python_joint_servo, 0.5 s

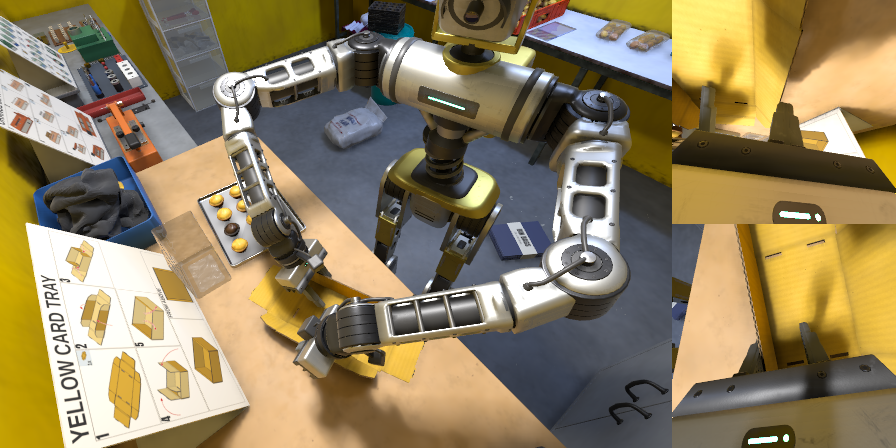R joints 87 35 -114 92 -65 44 -57, 438 -62 18, -7 50 -86, 99 15 1, 43. L joints 85 17 -104 68 -76 45 -38, 566 -10 54, 19 -48 -86, 98 16 13, 0. Torso joints 488. Base. Camera 669 180 689, -47 -40 -79, -60 80 -4
right.servo_j([1.522, 0.610, -1.991, 1.613, -1.143, 0.761, -0.998])
right.gripper.move(0.043)
left.servo_j([1.480, 0.301, -1.811, 1.182, -1.329, 0.783, -0.668])
left.gripper.move(0.000)
torso.move(0.488)
base.move(0.000, 0.000, 0.000)

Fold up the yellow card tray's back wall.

right.servo_j([1.487, 0.580, -1.995, 1.560, -1.132, 0.770, -1.018])
right.gripper.move(0.044)
left.servo_j([1.506, 0.341, -1.851, 1.327, -1.312, 0.776, -0.564])
torso.move(0.489)
